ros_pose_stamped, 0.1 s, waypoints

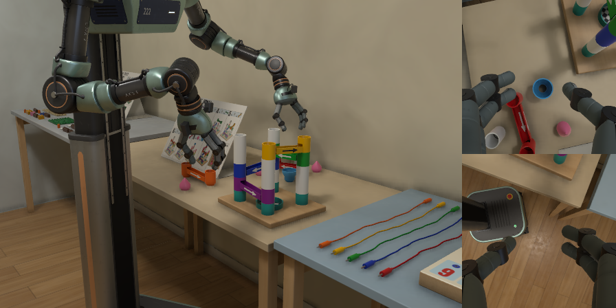R 333 -175 235, 6 35 -94, 99 -12 1, 55, tips 0 -37 146, 12 35 147, -12 36 146. L 411 432 211, 37 -32 -87, -71 -70 -4, 57, tips 0 38 145, 12 -37 147, -12 -36 147. Base. Camera 824 -1226 566, -36 90 -26, 93 37 -1
right_pose: {position: {x: 0.3335, y: -0.1750, z: 0.2352}, orientation: {x: -0.736, y: -0.653, z: -0.139, w: 0.113}}
right_gripper: {position: 0.0555}
right_thumb: {thumb_x: 0.0000, thumb_y: -0.0371, thumb_z: 0.1458}
right_index: {index_x: 0.0115, index_y: 0.0354, index_z: 0.1467}
right_middle: {middle_x: -0.0115, middle_y: 0.0357, middle_z: 0.1464}
left_pose: {position: {x: 0.4108, y: 0.4317, z: 0.2106}, orientation: {x: 0.891, y: -0.376, z: 0.240, w: 0.079}}
left_gripper: {position: 0.0571}
left_thumb: {thumb_x: 0.0000, thumb_y: 0.0377, thumb_z: 0.1454}
left_index: {index_x: 0.0115, index_y: -0.0367, index_z: 0.1467}
left_middle: {middle_x: -0.0115, middle_y: -0.0364, middle_z: 0.1467}
base: {forward: 0.0000, left: 0.0000, turn_left: 0.000}

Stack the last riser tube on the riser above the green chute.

right_pose: {position: {x: 0.3335, y: -0.1751, z: 0.2352}, orientation: {x: -0.737, y: -0.651, z: -0.141, w: 0.114}}
right_gripper: {position: 0.0566}
right_thumb: {thumb_x: 0.0000, thumb_y: -0.0378, thumb_z: 0.1458}
right_index: {index_x: 0.0115, index_y: 0.0358, index_z: 0.1468}
right_middle: {middle_x: -0.0115, middle_y: 0.0362, middle_z: 0.1466}
left_pose: {position: {x: 0.4102, y: 0.4933, z: 0.1932}, orientation: {x: 0.931, y: -0.261, z: 0.246, w: 0.063}}
left_index: {index_x: 0.0115, index_y: -0.0366, index_z: 0.1467}
left_middle: {middle_x: -0.0115, middle_y: -0.0367, middle_z: 0.1467}
base: {forward: -0.0003, left: 0.0000, turn_left: 0.001}
